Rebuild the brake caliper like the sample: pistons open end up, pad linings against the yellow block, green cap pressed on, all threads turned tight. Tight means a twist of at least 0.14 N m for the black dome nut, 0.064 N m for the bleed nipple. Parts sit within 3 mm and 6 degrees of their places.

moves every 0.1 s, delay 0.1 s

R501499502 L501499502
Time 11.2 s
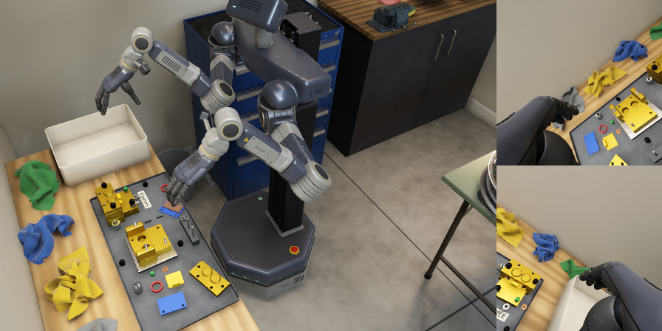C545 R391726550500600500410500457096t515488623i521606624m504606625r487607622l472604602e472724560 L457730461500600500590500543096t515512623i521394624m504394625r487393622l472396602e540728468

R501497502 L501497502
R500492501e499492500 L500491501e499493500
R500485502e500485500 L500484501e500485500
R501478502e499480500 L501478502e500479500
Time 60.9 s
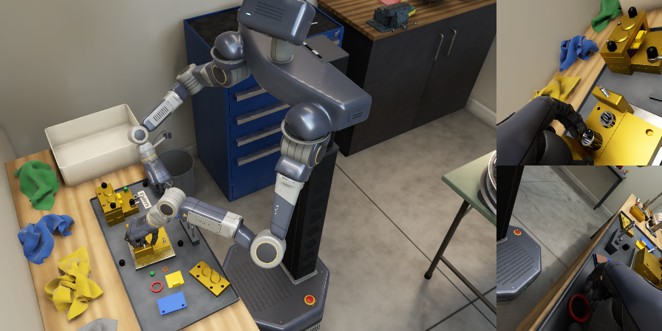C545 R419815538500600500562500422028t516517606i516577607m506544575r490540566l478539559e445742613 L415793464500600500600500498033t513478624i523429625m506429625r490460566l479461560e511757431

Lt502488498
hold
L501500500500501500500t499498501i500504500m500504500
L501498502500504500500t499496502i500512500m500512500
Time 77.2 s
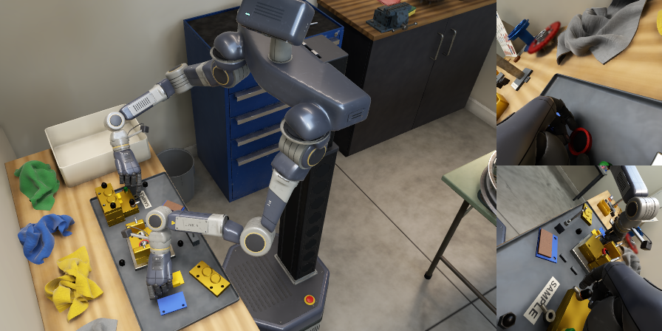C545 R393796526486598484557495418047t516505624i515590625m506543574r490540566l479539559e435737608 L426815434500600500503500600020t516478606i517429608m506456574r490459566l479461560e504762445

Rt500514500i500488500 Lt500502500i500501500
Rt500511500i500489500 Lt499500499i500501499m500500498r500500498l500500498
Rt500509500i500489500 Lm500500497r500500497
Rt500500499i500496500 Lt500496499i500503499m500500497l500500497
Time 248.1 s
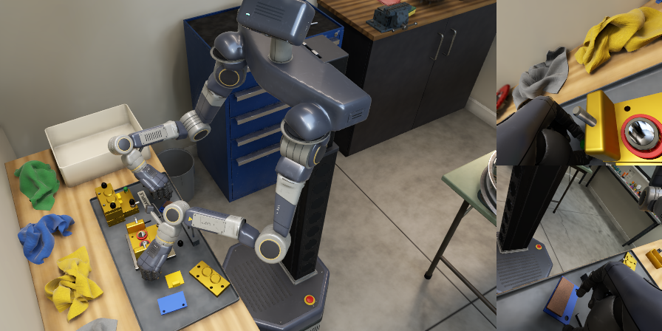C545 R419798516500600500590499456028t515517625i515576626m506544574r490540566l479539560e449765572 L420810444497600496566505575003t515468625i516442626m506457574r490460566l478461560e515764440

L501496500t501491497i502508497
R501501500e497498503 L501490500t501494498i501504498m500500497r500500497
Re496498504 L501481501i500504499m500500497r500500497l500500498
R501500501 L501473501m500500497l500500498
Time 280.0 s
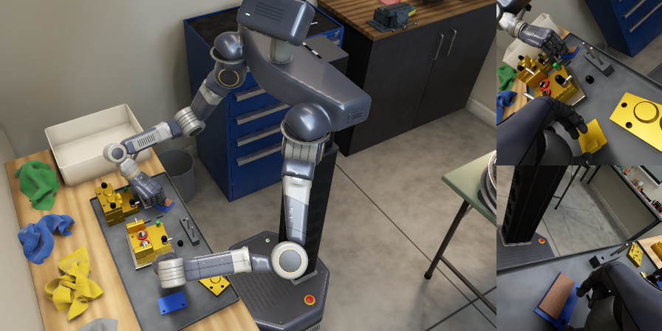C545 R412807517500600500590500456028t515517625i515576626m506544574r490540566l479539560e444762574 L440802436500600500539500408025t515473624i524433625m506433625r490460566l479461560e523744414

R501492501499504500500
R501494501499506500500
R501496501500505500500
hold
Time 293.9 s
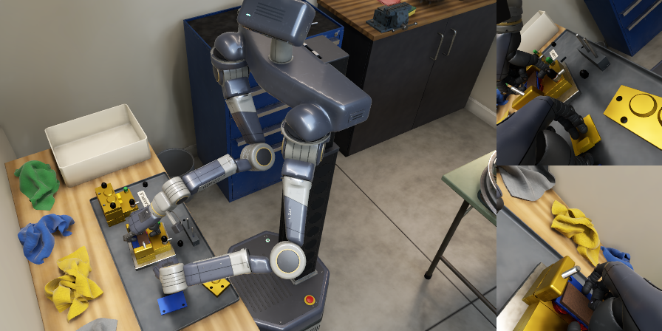C545 R410801472486598515409493459025t517519607i516574608m506544574r490540566l479538559e505756521 L440809436500600500538500408026t515474624i524433625m506433625r490460566l479461560e522746416

Ri500499500
Ri500501500
Rt500502500
Rt501503500
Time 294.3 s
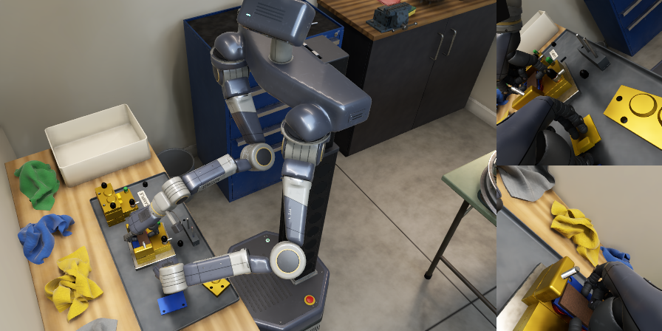C545 R410801472485598515409493459019t517523607i517571607m506544574r490540566l479538559e505756521 L440809436500600500538500408026t515474624i524433625m506433625r490460566l479461560e522746416

Rt501504500
hold
Rt500500499i500498500
Rt500503498i501495499m500500497r500500498l500501499
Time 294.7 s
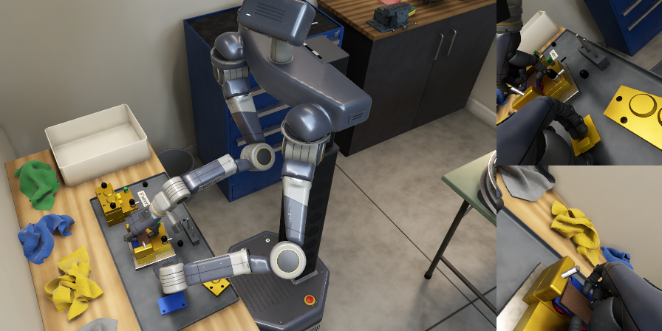C545 R411801472486598515409493459018t517525607i517572607m506544574r490540566l479538559e505756521 L440809436500600500538500408026t515474624i524433625m506433625r490460566l479461560e522746416

Rt500506497i501493498r500500497l501500497
Rm500500497
Ri501494499m500500497r500500497l501500497
Rm500500497r500500497l501500497
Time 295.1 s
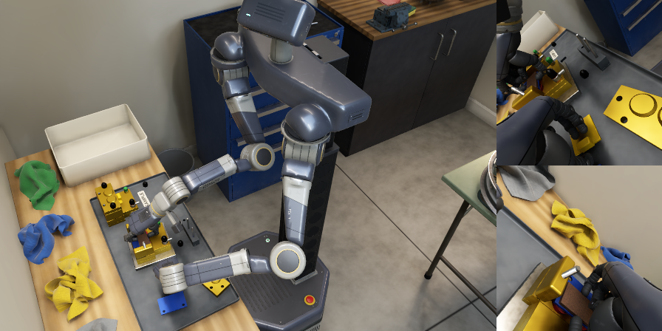C545 R410801472486598515409493459017t517525606i517570607m506544572r490540563l479539557e505756521 L440809436500600500538500408026t515474624i524433625m506433625r490460566l479461560e522746416

Rt501507498m500500497
Rm500500497r500500497l500500498
hold
R500500500m500500497r500501497l500501498
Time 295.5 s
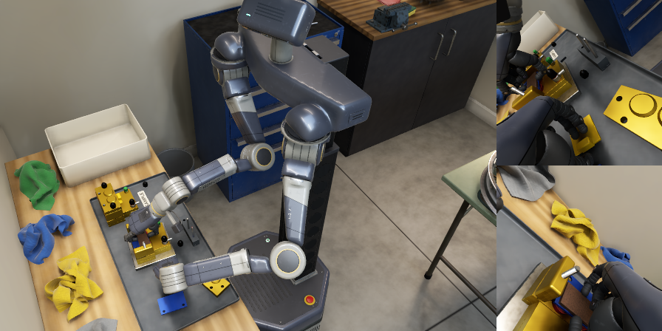C545 R410801472486598515409493459017t517525607i517570607m506544568r490540560l480539554e505756521 L440809436500600500538500408026t515474624i524433625m506433625r490460566l479461560e522746416

R500500500500501500500
Rm500500497r500501498
Rl500501499
hold
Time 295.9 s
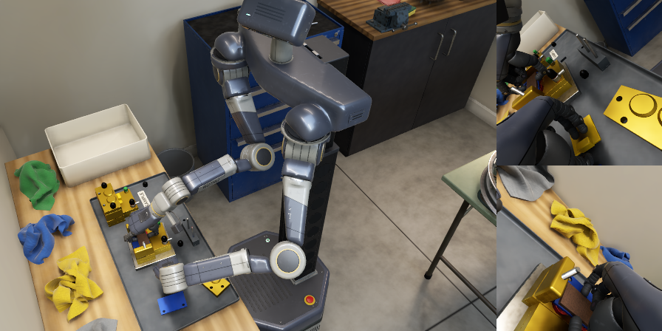C545 R410801471486598515409493460017t517525607i517570607m506544564r490541557l479540552e505756521 L440809436500600500538500408026t515474624i524433625m506433625r490460566l479461560e522746416

Rm500501499r499501499
Rt500504499i500497499r500501500
Rt500499500i500499500m500500501r500500501
Rt500498500i500502500m500499501r500499500
Rt500497500i500503500
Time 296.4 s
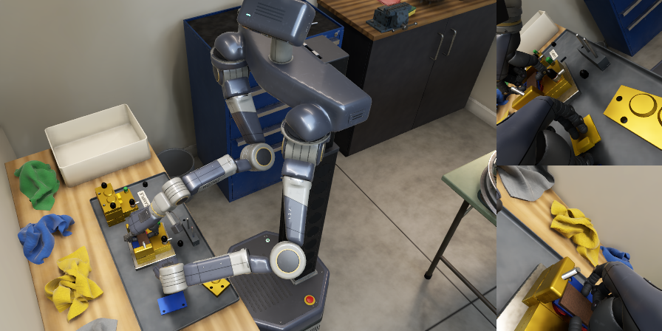C545 R410801471486598515409493460018t517524607i517570607m506544564r490541557l479541551e505756521 L440809436500600500538500408026t515474624i524433625m506433625r490460566l479461560e522746416

Rt500496501i500505500
Rt500497500
hold
Ri500502500
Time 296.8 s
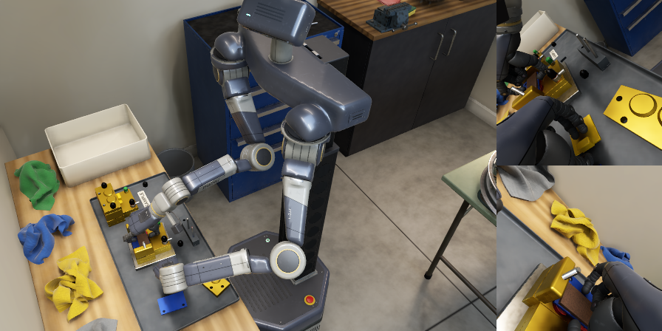C545 R410801471486598515409493460024t517521607i517574607m506544564r490541557l479541551e505756521 L440809436500600500538500408026t515474624i524433625m506433625r490460566l479461560e522746416

R500496501i499502501
R500491501
R500486501t499499500i499499501m500500503r500500503l501498502
R501484501m500500506r500499504l500499505
R501488502m500500506l500499505
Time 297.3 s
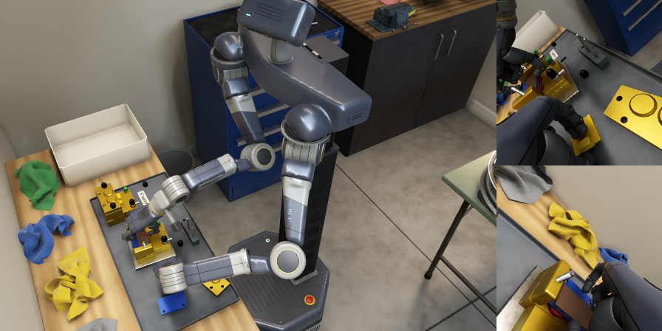C545 R410798471486598515409493460025t517520607i516576608m506544565r490541557l479540552e505755520 L440809436500600500538500408026t515474624i524433625m506433625r490460566l479461560e522746416

R501494502m500500506r500500505
Rm500500504r500500504
Rm500500503r500501503l500500502
R500500501m500500502r500500502
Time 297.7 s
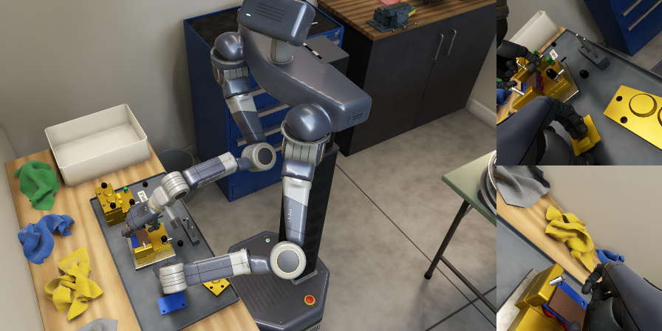C545 R411794471486598515409493460025t516519607i516575608m506543572r490540563l478539557e506754519 L440809436500600500538500408026t515474624i524433625m506433625r490460566l479461560e522746416

Rr500500502 Lt500494500i500505500m500504500
Rl501500502
Lt500494500i500506500m500505500
Lt500495500i500506500m500505500
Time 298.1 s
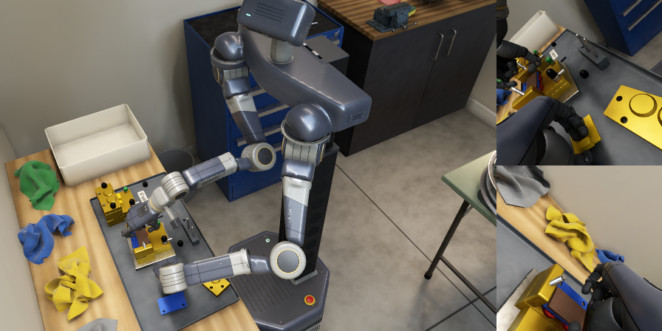C545 R410795471486598515409493460025t516519607i516575608m506543574r490540566l479539559e506754519 L440809436500600500538500408018t515469624i524437626m506436625r490460566l479461560e522746416

Lt500496500i500506500m500504500
Lt500496500i500506500m500505500
Lt500495500i500506500m500505500
Lt500500499i500501500m500505500
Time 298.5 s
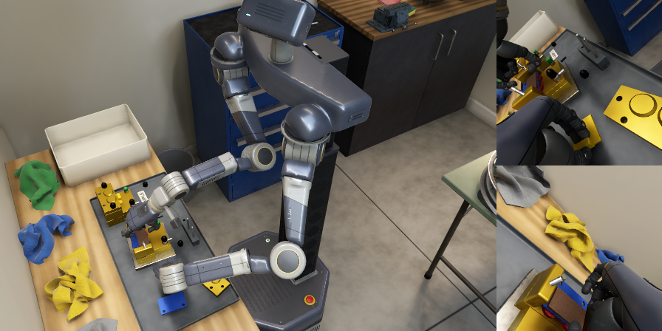C545 R410795471486598515409493460025t516519607i516575608m506543574r490540566l479539560e506754519 L440809436500600500538500408009t515466625i524442626m506441625r490460566l479461560e522746416

Lt500496498i499503498m500501499
Lt501491497i498504498m500502498r500500498l500500498
Lt501485496i498506498m500503498r500500497l501500497
Lt502487496m500504498
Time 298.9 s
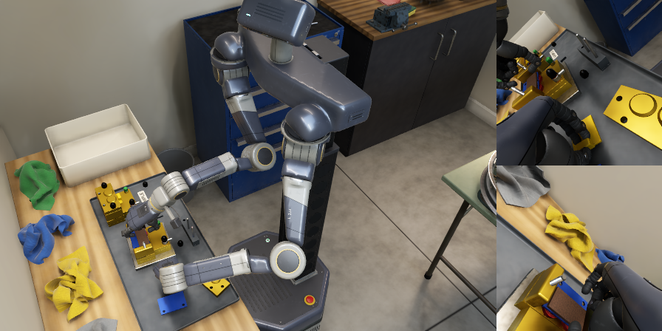C545 R410795471486598515409493460025t516519607i516575608m506543574r490540566l479539560e506754519 L440809436500600500538500408007t515465624i524443625m506442625r490460565l479461559e522746416

R500496503 L500496501r500500497l501499497
R500489505 L500490501r500500497
R499484512499500499500 L500481502t501489497l500500498
R498482524498501498500e501502503 L500473502500499500500i499507497r500500497l500500498e502490492
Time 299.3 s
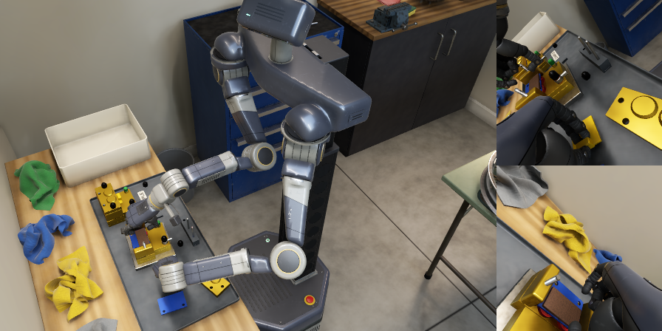C545 R410791472486598515409493460025t516519607i516575608m506543574r490540566l479539560e506754519 L440806436500600500538500408006t515464624i523443626m506442625r490460561l479460555e522746415

R496481537498501498500e501506508 L499469503500497500500e503488491
R495482548497501498500 L498467505500495500500r500499497l500499498
R494484554496502497500 L497467508500493500500
R493486556497502497500 L495467511500489500500
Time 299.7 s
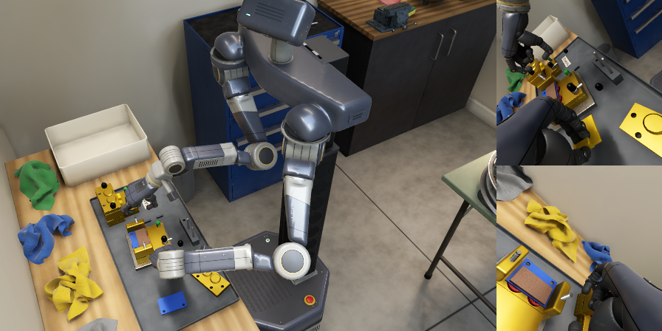C545 R408784490489599511408494462025t516519607i516575608m506543574r490540566l479539560e507756522 L439792437500600500543500410006t515464624i524443625m506442625r490459558l479460553e524742412

R493487556497502497500 L492470515500482500500i499506498r500499498l500499498
R493487556497502497500 L488475521500475500500e503496497
R494486557497502497500 L485483526500470500500
R495489547497502497500 L484491528500467500500m499505497r499499499
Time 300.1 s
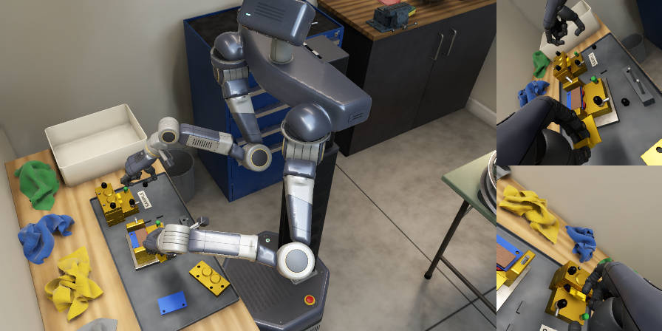C545 R405778514494600506406496465025t516519607i516575608m506543574r490540566l479539560e503759524 L435781445500600500569500428006t515464624i524443626m506442625r490458556l478459551e526740410

R498495524 L487495523500474500500
R500499507 L494497512501487500500
hold
hold
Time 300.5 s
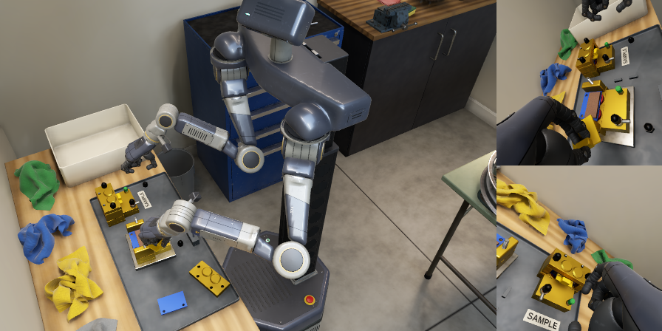C545 R404776523496600504406497466025t516519607i516575608m506543574r490540566l479539560e498760524 L430779452500600500588500452006t515464624i524443626m506442625r490458556l478458551e524741412

hold
hold
hold
R501500500
